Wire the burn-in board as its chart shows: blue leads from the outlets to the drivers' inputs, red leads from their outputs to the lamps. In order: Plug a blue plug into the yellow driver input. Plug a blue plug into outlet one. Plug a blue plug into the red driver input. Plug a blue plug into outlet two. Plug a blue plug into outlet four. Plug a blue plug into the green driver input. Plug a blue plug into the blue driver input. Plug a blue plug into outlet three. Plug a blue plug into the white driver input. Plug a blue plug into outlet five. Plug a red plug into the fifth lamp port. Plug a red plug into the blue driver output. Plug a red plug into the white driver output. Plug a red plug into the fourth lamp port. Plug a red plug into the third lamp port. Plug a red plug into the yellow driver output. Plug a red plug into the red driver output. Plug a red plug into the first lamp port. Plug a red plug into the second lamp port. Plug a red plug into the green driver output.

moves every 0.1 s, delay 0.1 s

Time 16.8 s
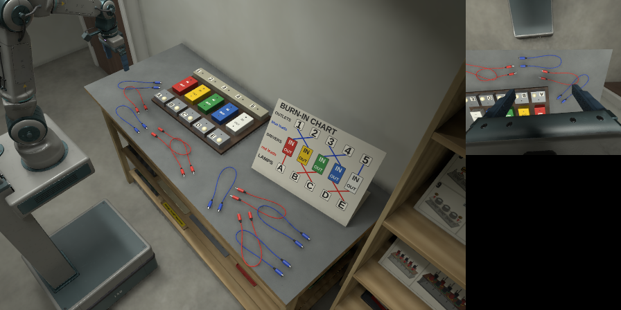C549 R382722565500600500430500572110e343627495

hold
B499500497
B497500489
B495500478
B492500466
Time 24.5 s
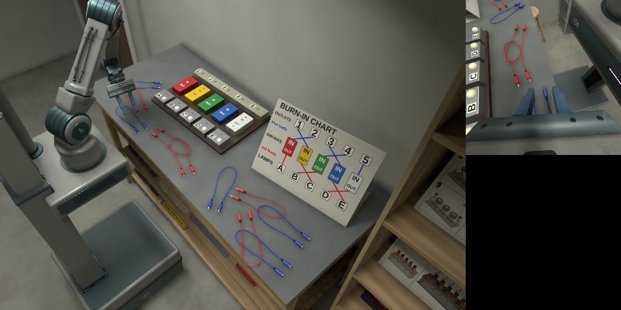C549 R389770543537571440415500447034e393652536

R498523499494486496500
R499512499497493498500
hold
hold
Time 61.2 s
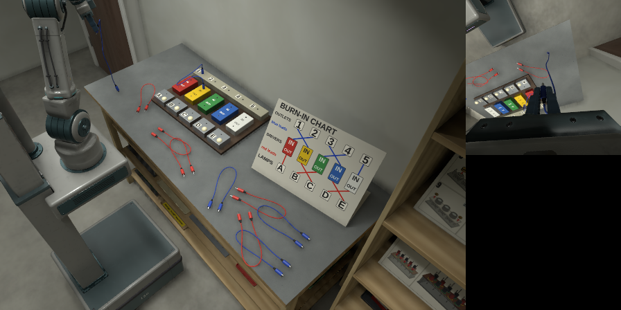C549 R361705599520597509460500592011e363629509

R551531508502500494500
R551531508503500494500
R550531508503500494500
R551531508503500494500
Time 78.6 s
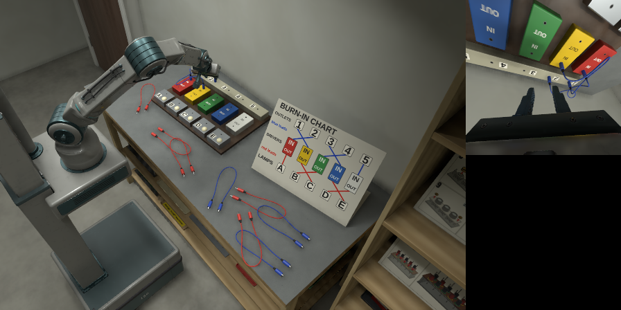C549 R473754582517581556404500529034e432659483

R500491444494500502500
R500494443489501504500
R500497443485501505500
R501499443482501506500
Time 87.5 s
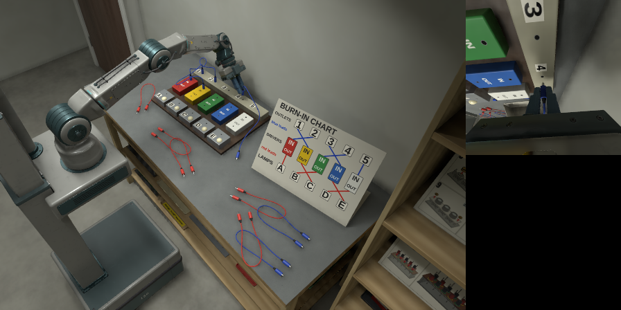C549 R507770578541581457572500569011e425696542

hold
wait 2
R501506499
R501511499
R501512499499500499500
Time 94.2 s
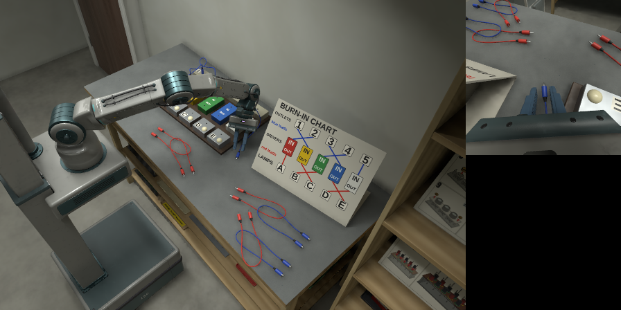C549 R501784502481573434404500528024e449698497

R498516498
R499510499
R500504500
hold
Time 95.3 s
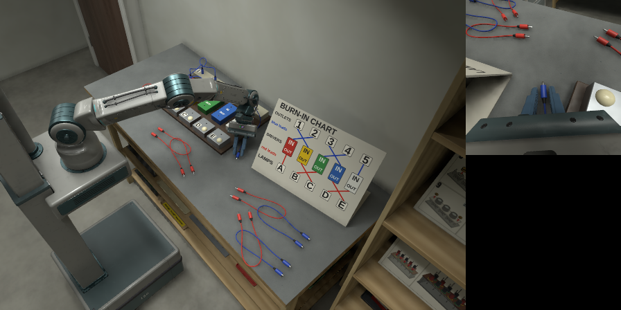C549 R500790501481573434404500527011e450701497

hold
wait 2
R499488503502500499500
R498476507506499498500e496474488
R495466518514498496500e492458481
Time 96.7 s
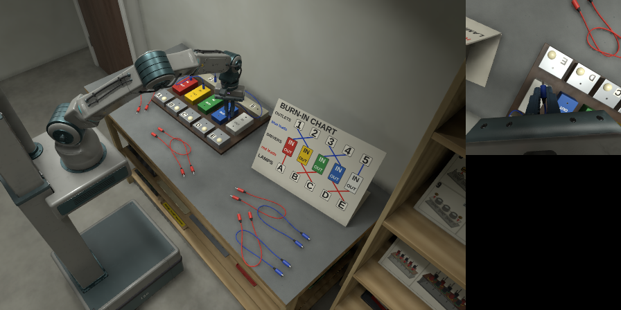C549 R491760533498599489402501520011e438666480

R487481552525497496500
R486486554526497496500
R485492555526497496500
R486503554526497496500
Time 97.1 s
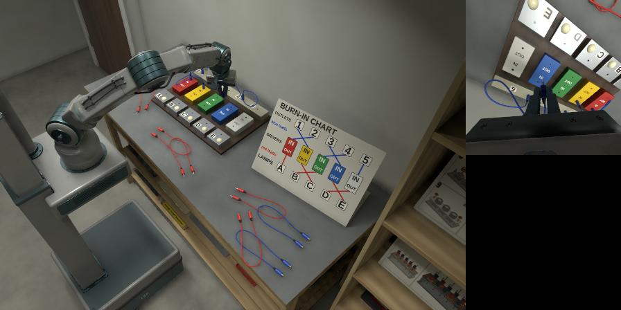C549 R485752555505597525401500516011e436663473

R487514551526497497500e516525491
R490530541526497497500e522538487
R493540528524498497500e524548484
R496539515518499498500
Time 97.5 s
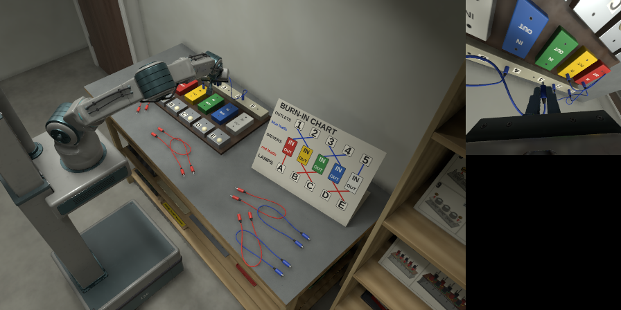C549 R480757576507581558401500512011e441672469

R498531507511499499500
R499518502
R500507500
R500501500500500500500
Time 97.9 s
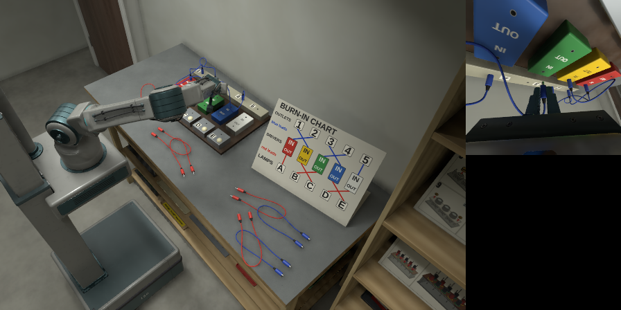C549 R478770580508569572401500510011e447687465

hold
hold
R499507500
R498513501
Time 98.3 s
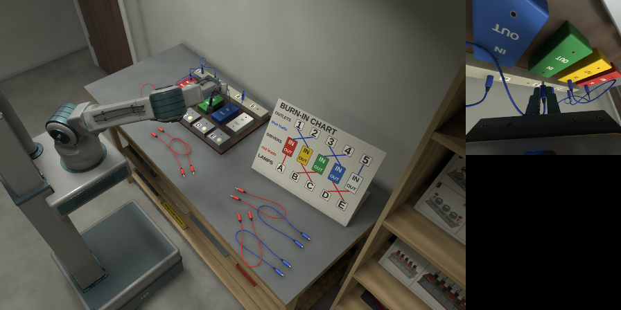C549 R479770580508569572401500510011e448687465

R498514501
R499511501
R499509500
R500507500
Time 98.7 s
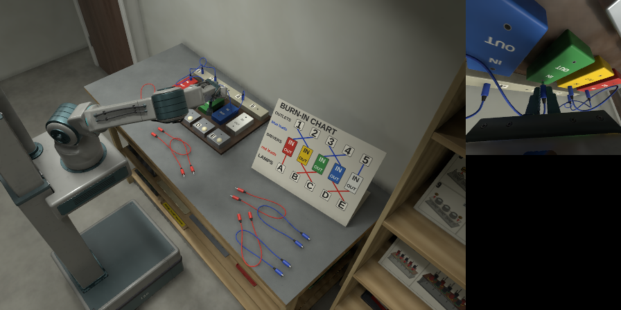C549 R478775580507569572401500510011e449689467

R500505500
hold
hold
R500506500
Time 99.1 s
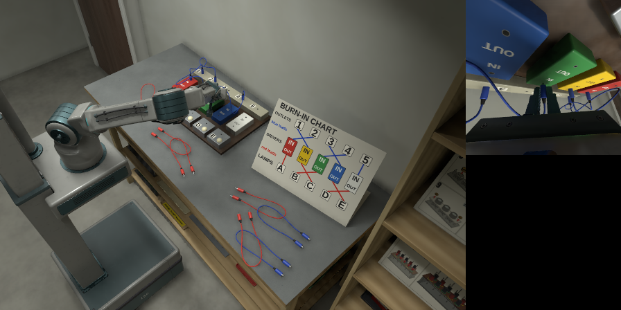C549 R478776580508568573401500510011e449690467

R500508500
R500510500
R500511500
R500509500
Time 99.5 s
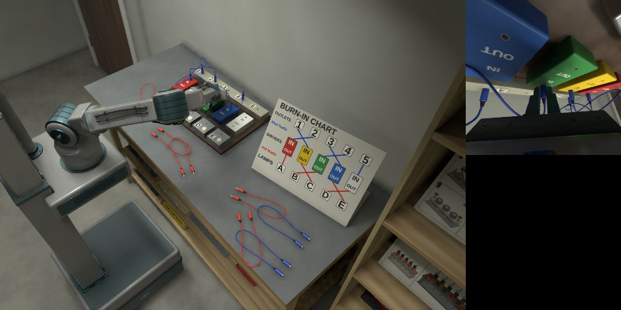C549 R478778580508568573401500510011e449691467

R500508500
R500505500
R500501500
R500500500
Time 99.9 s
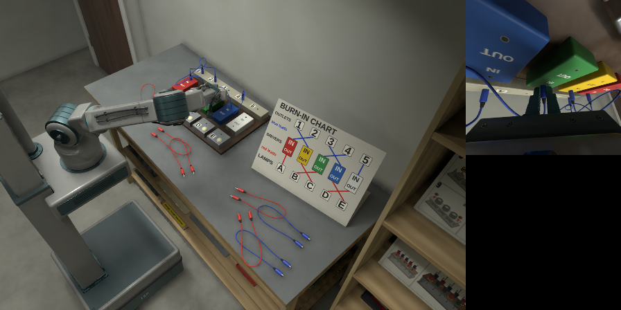C549 R478778580508568573401500510011e449692467

hold
hold
R500500500500500500517
hold
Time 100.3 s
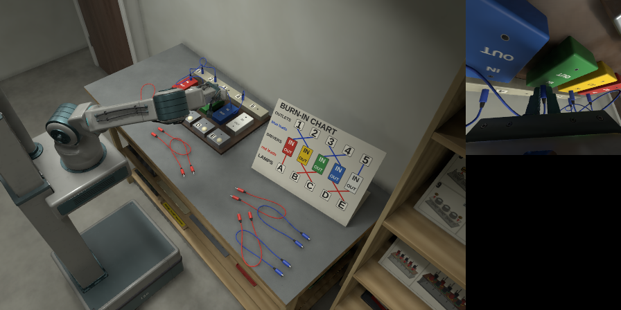C549 R478778580508569572401500510011e449691468

hold
hold
R500496495
R499488487499500500500
R500476478497498500506
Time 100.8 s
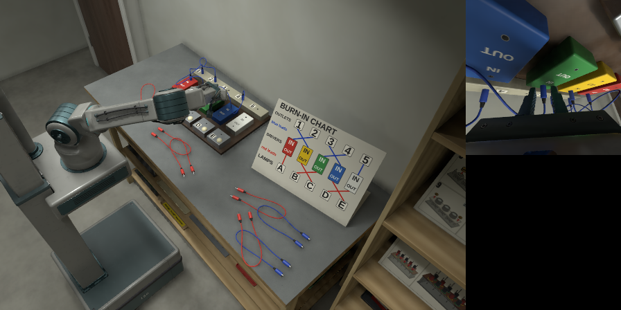C549 R478777580508569572401500510028e449690467

R501465471493496501500
R504460464489494501500
R507460461487493501500
R511465458485492501500
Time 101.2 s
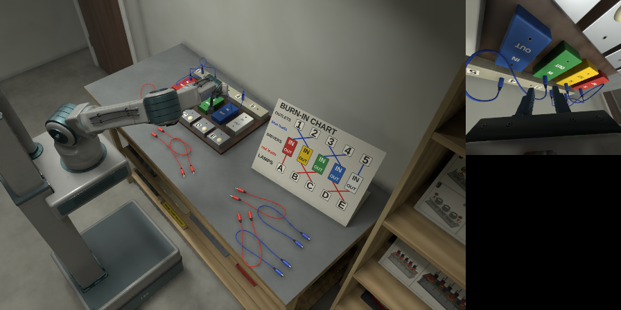C549 R479764568504575566400500506034e444682457

R516471454485491500500
R518476451485491500500
R520481450485492499500e493491492
R521485449485492499500e494493495
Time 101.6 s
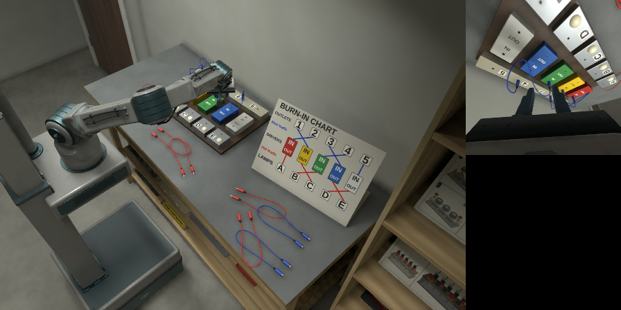C549 R485751549497587549400500493034e439675451

R522489448485492499500e496494498
R524492448485492498500e497495500
R525494448485492497500e498496501
R525497447485492497500e499498501
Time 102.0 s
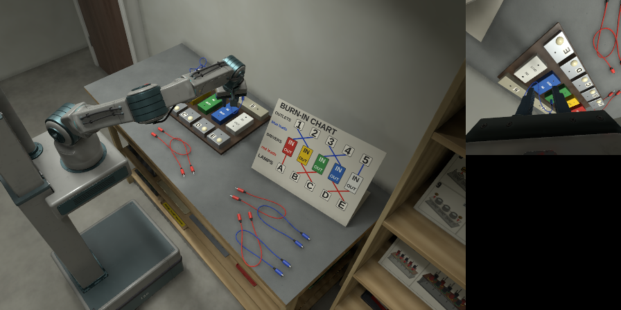C549 R494746527495596529402500482034e437673449

R525499447485492496500e499498501
R525501448485492496500e500499501
R525502449485492495500e501501501
R526504449486492495500
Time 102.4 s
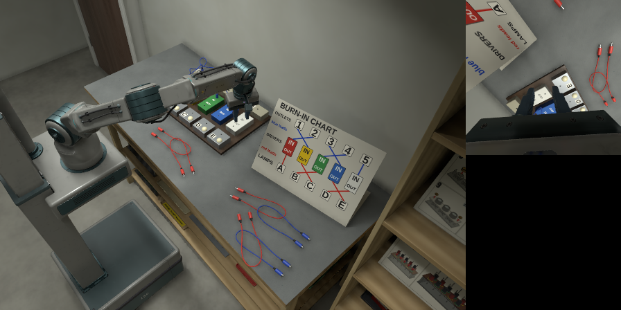C549 R505745505498600508405500470034e436672449

R527505448486492495500
R527506448486492494500
R526508449486492493500
R526509449486492493500e502506494
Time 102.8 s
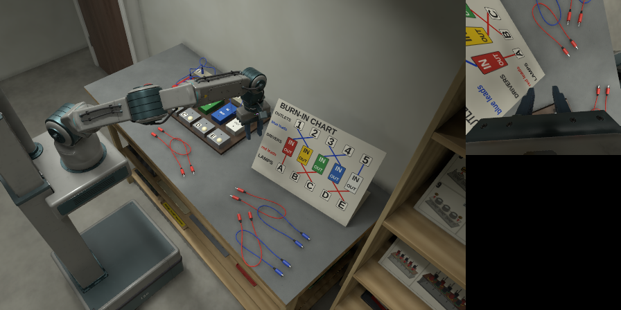C549 R516747483505599488409500459034e437673448

R526510449486492493500e502508493
R527512450487492492500e502509492
R527513451487492492500e501509492
R526514451487492491500e502510492
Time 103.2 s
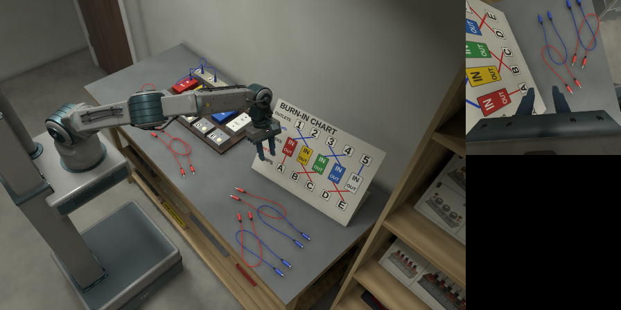C549 R527751462518594471414500448034e438676446

R526516451487492491500e502511491
R526517451488492491500e502513490
R527519452488492490500e503516490
R526523453489491490500
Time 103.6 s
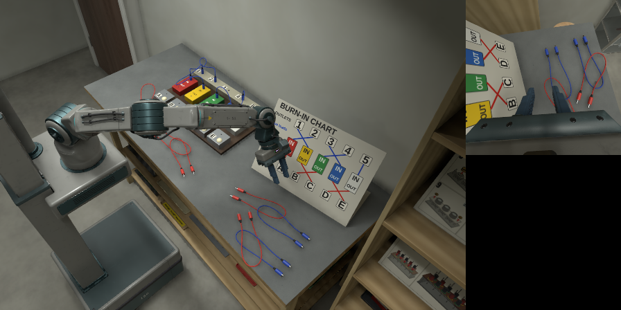C549 R538757441533584457421500439034e439681442

R525525455489491490500
R524528457489492489500
R522534462489492489500e506530492
R518535469491492490500
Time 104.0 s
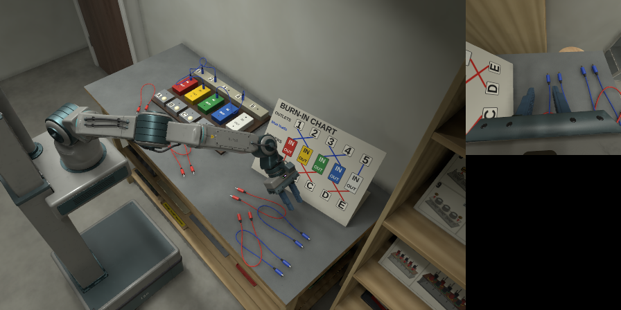C549 R549767421549571450429500430034e441690438

R512531478493494492500
R507520489496496494500
R503510497
hold
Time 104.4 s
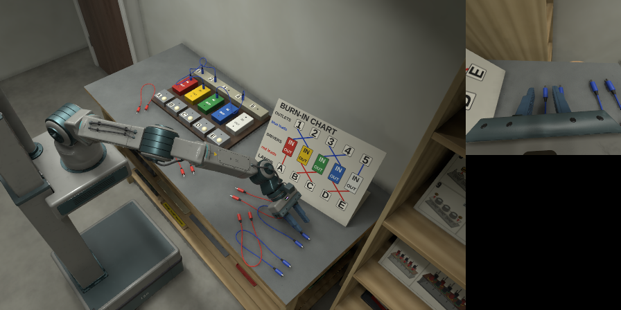C549 R554780411561560448435500424034e443700436

hold
hold
R502508496499503500490
R505516492499506500500
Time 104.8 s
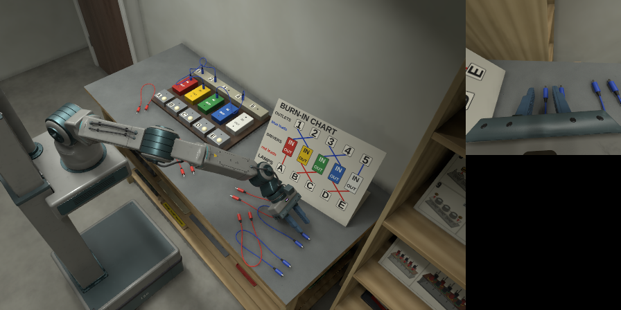C549 R555780411562559448435500424031e443701436

R506522493500505500500
R504520495500503500500
R501515497500502500500
R500510500
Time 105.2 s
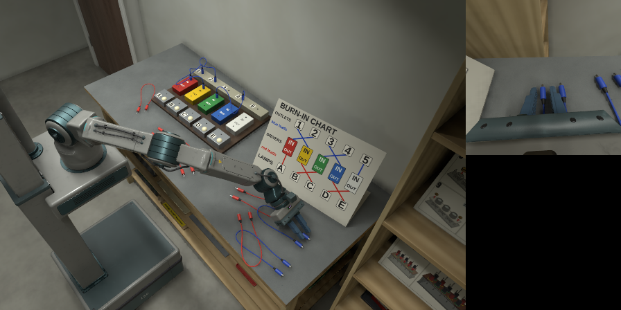C549 R556789408558559443430500428024e446710440

hold
hold
R500501500
R500500501e498501497
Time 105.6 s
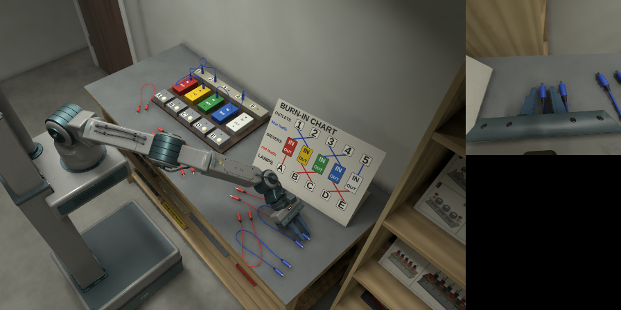C549 R557790408558558443430500429024e446712440

R500499501
hold
hold
R500500500500500500476
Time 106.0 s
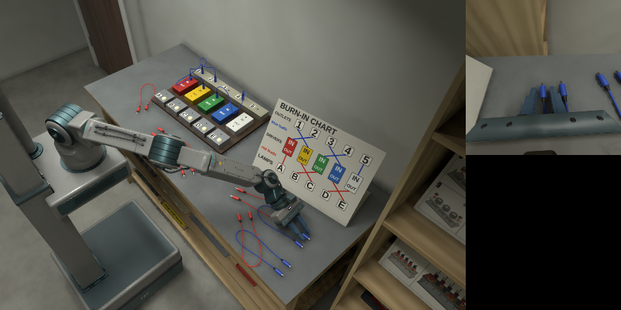C549 R557790408558559443430500429024e446713440

hold
hold
hold
hold
hold
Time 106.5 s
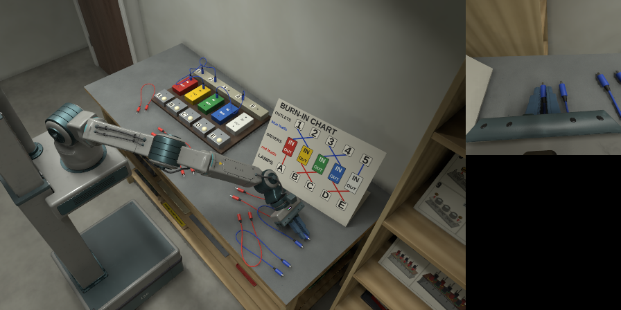C549 R557790408558559443430500429011e446713440

R499488500503500503500
R497475500506501506500
R491459500509504508500
R483451502512508510500e490468490
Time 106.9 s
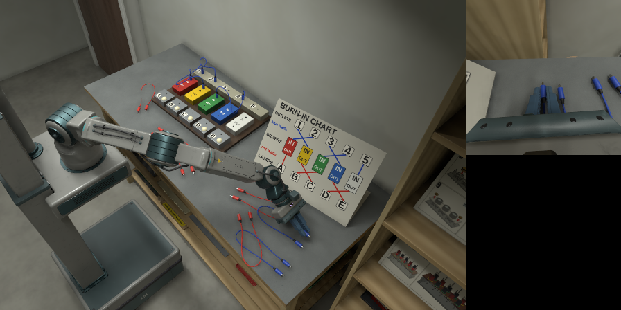C549 R556783408554565446429500430011e445709439

R473447503513512511500e488466489
R466448504514516511500
R463448505514518510500
R463448505515518509500
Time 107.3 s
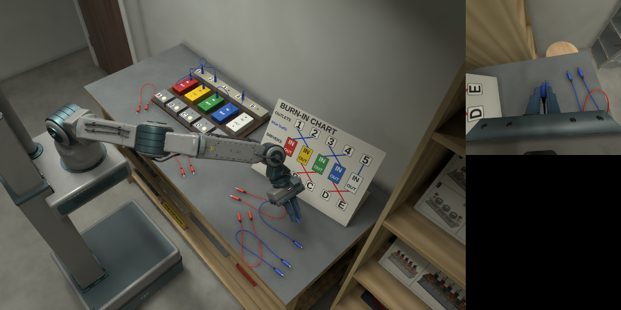C549 R544761410533581452417501445011e440694435

R462449504515518509500
R462449503515518508500e486477495
R462449504516518506500e485478492
R461449503516518505500e483478492
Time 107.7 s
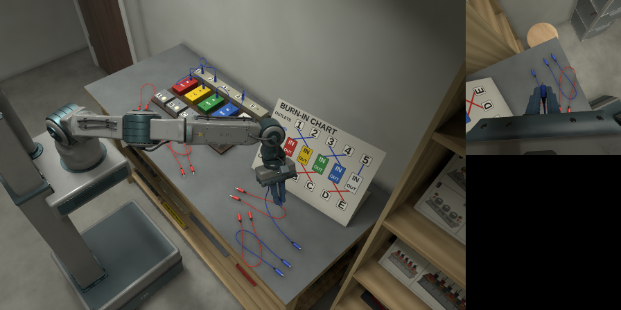C549 R529739412513593465405501468011e434681433

R462448503517518504500e482479493
R462448504517518503500e481479492
R462449506517518502500
R462450509517518501500
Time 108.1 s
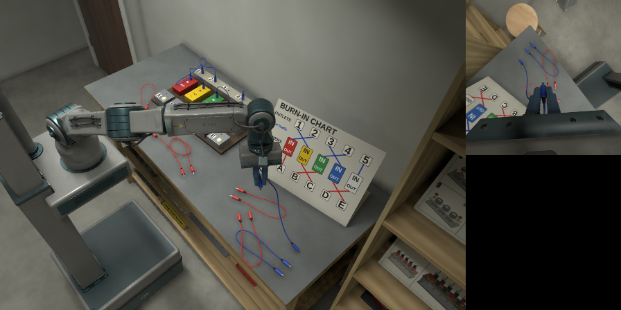C549 R513717413502599486400501493011e426672429

R463453518516518500500
R465459529515517500500
R472472543512514499500e468474496
R481487554508510499500e473478500
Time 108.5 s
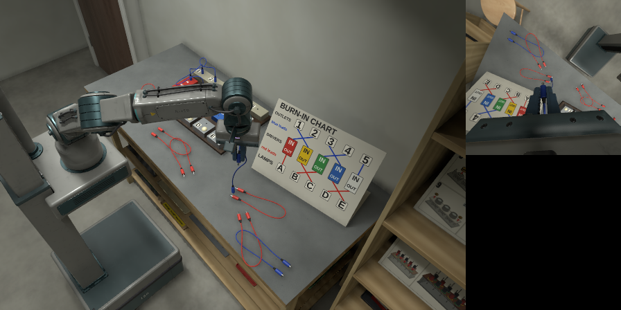C549 R498699423502600508402501518011e413660426

R490502560505506500500
R496512562503504500500
R499518561503503500500
R499521560503502499500
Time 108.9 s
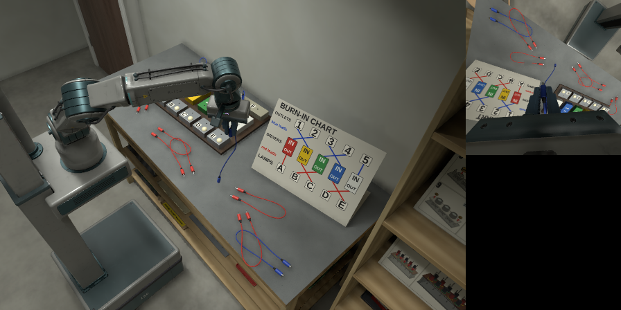C549 R494701448504599514403500526011e405652428

R500523558504502499500
R500525557505503498500e507500506
R500527557506503498500
R500528556506502498500
